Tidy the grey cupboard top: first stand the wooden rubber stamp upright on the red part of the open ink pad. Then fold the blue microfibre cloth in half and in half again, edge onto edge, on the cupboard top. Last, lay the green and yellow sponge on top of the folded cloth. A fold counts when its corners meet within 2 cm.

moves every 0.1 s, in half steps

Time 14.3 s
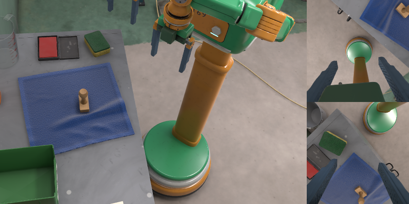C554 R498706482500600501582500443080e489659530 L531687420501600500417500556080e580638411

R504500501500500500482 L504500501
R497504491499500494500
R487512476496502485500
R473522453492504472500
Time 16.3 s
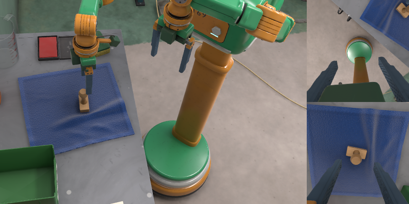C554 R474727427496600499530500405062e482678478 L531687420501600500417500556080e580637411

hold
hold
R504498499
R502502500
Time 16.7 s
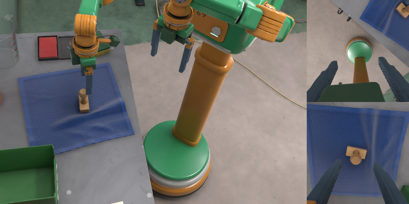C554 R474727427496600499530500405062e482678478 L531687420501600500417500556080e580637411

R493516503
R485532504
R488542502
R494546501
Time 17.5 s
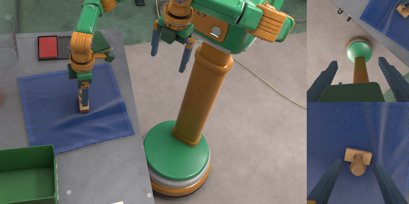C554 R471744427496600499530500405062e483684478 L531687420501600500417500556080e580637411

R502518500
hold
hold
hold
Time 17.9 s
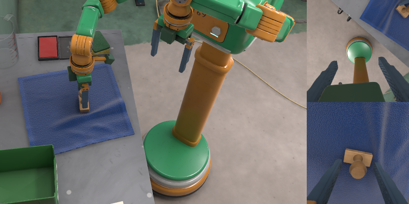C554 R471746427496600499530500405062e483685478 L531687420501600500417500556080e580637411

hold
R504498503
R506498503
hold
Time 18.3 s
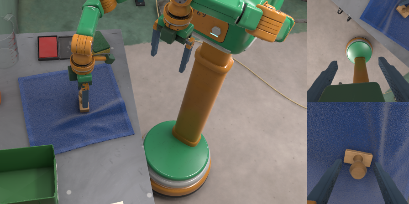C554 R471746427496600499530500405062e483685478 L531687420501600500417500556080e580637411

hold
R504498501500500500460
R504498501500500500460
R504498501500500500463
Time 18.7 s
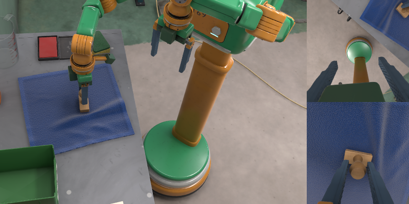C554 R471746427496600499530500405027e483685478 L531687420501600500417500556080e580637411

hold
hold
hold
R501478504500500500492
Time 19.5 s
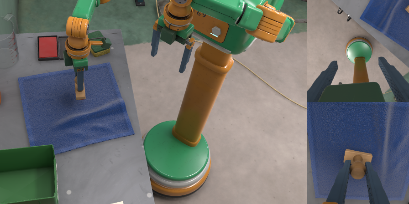C554 R467734434496600498530500405027e480681483 L531687420501600500417500556080e580637411

R449484583500502500500
R446498589
R446500589502502502500
R446500589502504502500
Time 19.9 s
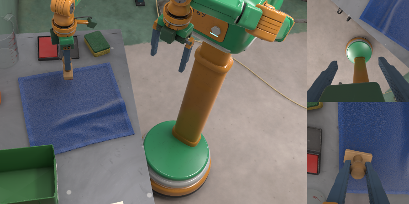C554 R455734452496600498528499404027e478678498 L531687420501600500417500556080e580637411

R448500589
R448500589
R446500589502502502500
R444500591
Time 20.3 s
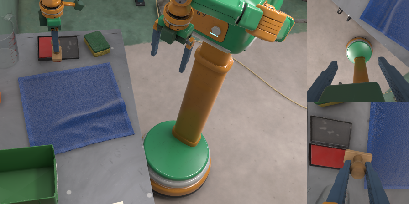C554 R443734471497600498527499404027e479676510 L531687420501600500417500556080e580637411

R446502589502502502500
R453512580502502502500
R462524565502502502500
R477534543502502502500
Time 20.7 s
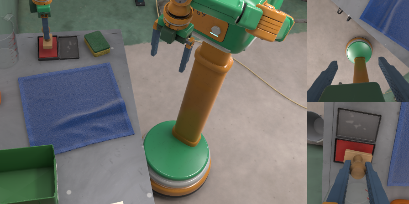C554 R433737486497600498526499403027e480675513 L531687420501600500417500556080e580637411

R491536521
R499522508
hold
hold
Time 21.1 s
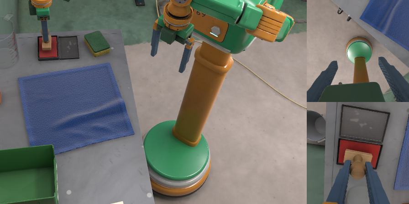C554 R432741487496600499525500403027e480676513 L531687420501600500417500556080e580637411

hold
R506500501
R508504501
R512506500
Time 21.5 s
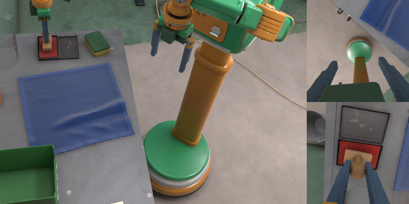C554 R433742487496600499525500403027e480676513 L531687420501600500417500556080e580637411

R512506500
R508506501
R504508501
R504508501
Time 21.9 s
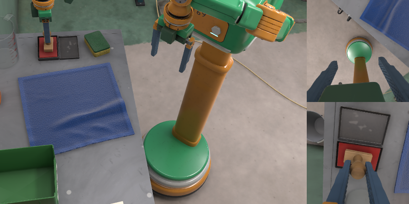C554 R434743487496600499525500403027e480677514 L531687420501600500417500556080e580637411

R504498501
hold
hold
hold
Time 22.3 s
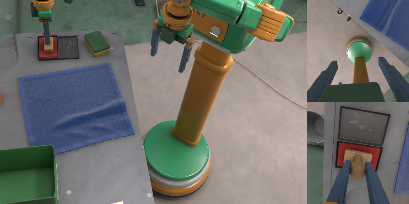C554 R434743487496600499525500403027e480677514 L531687420501600500417501556080e580637411

hold
hold
R504498501500500500517 L504500501500500500464
hold
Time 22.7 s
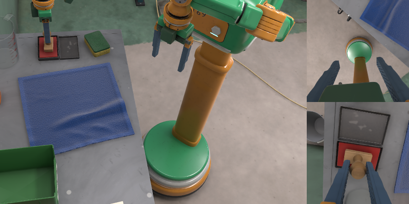C554 R434743487496600499525500403041e480677514 L531687420501600500417501556061e580637411

R504500501
hold
hold
hold
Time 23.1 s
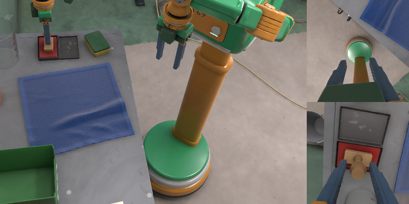C554 R434743487496600499525500403044e480677514 L531687420501600500417501556044e580637411

R504496501
R504482501
R506462501
R512440500500504500500 L502502500
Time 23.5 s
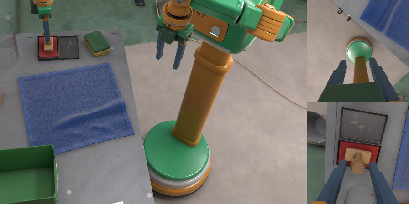C554 R434738487496600499525500403044e480675515 L531687420501600500417501556044e580637411

R520424499500512500500 L500504498498498502500
R540432492500530500500 L491512491495492503500
R561452483500548500500 L480522483493486507500
R576468479500558498500 L473532478491484507500
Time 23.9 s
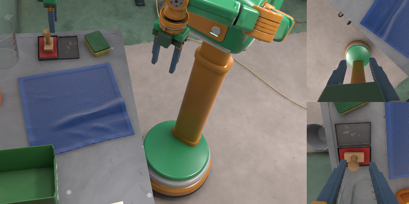C554 R443726485495600500500500400044e482671520 L528690417498600496414500550044e579638411

R583476476500562498500 L471540475489484506500
R587482475500564498500 L469548475489484506500
R589486473498564498500 L467554477489484508500
R589492475499562496500 L469560477489484508500
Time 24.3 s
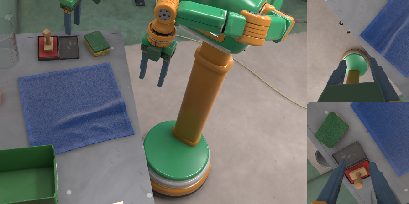C554 R460722480494600502456499410044e484668525 L520701412496599488408501540044e574643412

R589496475501562496500 L469564475489484506500
R589502475501562496500 L469568475487484506500
R585508474498562498500 L471570475487484506500
R578514478498560498500 L475568480489484506500
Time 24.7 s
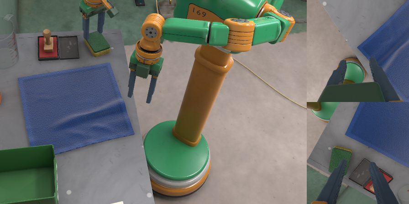C554 R477723474495600504421499438044e483669523 L514716407495598480404501528044e568650413

R570516480499556496500 L478564483489484504500
R553516486499544496500 L484550487491488505500
R536512491498530498500 L489534490493494503500
R523506495500516498500 L497518495
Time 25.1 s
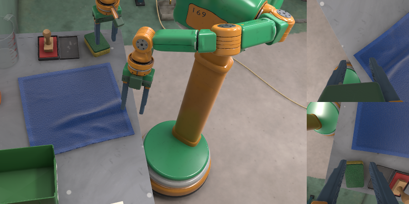C554 R487726472497600504407499463044e482671520 L510725404495596474402501521044e563657416

L502506500498498502500
R506500499500502498500
hold
hold
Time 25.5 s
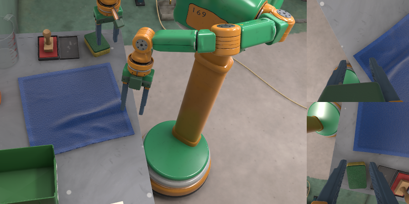C554 R487726472499600505407500464044e481672519 L510726404495596473402500520044e563658416

hold
hold
hold
L508500501
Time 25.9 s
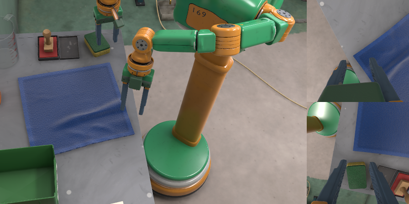C554 R487726472499600505407500464044e481672519 L510726404495596473402500520044e563658416

hold
hold
hold
R502502500 L504502501
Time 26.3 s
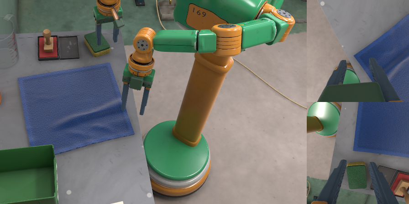C554 R487726472499600505407500464044e481672519 L510726404495596473402500520044e564657415

R502512500e500510502 L504514501e497512504
R504530501e500526502 L504530501e497528504
R504544501e502538502 L504544501e497542504
R502550500e502542502 L502550500e498548502
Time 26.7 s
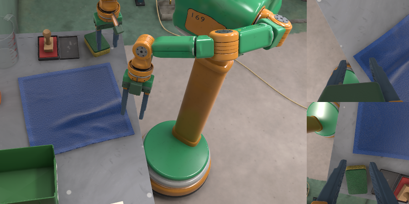C554 R487733472499600505407500464044e481676519 L511733404495596473402500520044e563662416

R502540500e500538502 L502540500e498542502
R504532501e500536500 L504532501e500536502
R504534501e500540500 L506534501e500540502
R502538500e500544500 L504538501e500544502
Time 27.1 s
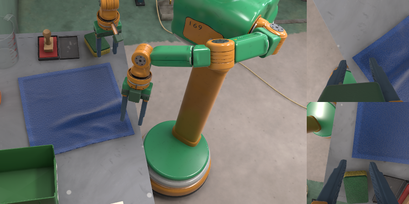C554 R487742472499600505407500464044e481685519 L511741404495596473402500520044e563671416

R502532500e500542500 L502532500e500540502
R504518501e500528500 L502518500e500526502
L504504501
hold
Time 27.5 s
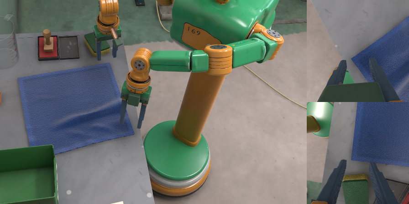C554 R487745472499600505407500464044e481691519 L510744404495596473402500520044e563676416

hold
hold
R502520498498500500496 L498520498502500500496
R505538497 L495538495
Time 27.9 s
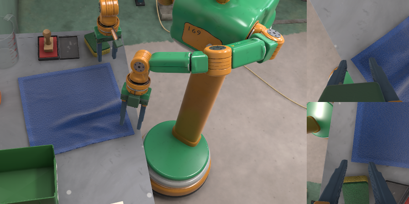C554 R488748471499600504407500464040e481691519 L510747403495596474402500520040e563677416

R504544499500500502500 L494544497
R502538498 L496538499
R502532498 L500530500500502502500
R504524501 L502524500e498524498
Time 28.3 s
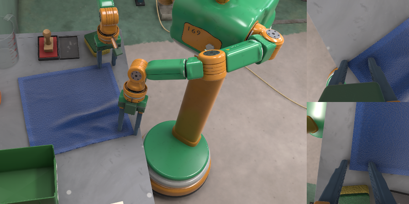C554 R488756471498600504407500464040e481692519 L509755403494596474402500521040e561683417

R504514501 L504514501
R502504500
hold
hold
